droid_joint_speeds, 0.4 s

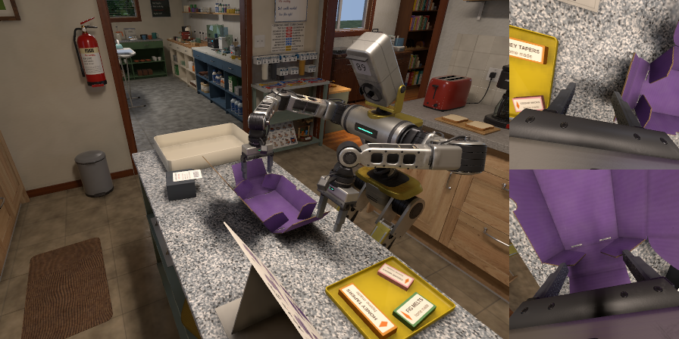R joints 107 23 -105 72 -74 87 -44, 535 -123 947, 2 0 -100, 100 1 2, 100. L joints 120 50 -116 94 -79 78 40, 511 276 970, 21 0 -98, 0 -100 0, 66. Torso joints 332. Base. Camera 1037 826 1529, -41 -78 -47, -89 46 -1

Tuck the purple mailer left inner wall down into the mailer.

[-0.05, 0.01, -0.02, 0.02, -0.04, -0.07, 0.01, 0.09, -0.12, 0.01, -0.04, 0.06, -0.09, -0.13, 0.06, 0.40, 0.000, 0.000, 0.000, 0.000]
